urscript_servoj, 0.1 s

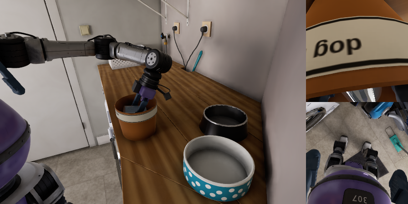R joints 110 2 -81 90 -70 99 -89, 371 63 276, 0 0 -100, 0 -100 0, 100. L joints 75 65 -79 83 111 -100 -115, 442 401 74, -34 -35 -87, 72 -69 0, 56. Torso joints 291. Camera 791 -14 398, -48 75 -46, 86 51 -6
servoj([1.9211, 0.0353, -1.4154, 1.5713, -1.2160, 1.7281, -1.5493]) # right
rq_move(0) # right
servoj([1.3083, 1.1345, -1.3716, 1.4442, 1.9300, -1.7488, -2.0066]) # left
rq_move(111) # left
set_torso([0.291])

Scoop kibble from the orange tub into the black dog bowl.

servoj([1.9209, 0.0344, -1.4157, 1.5698, -1.2163, 1.7283, -1.5501]) # right
servoj([1.3116, 1.1382, -1.3719, 1.4514, 1.8830, -1.7243, -2.0113]) # left
rq_move(127) # left
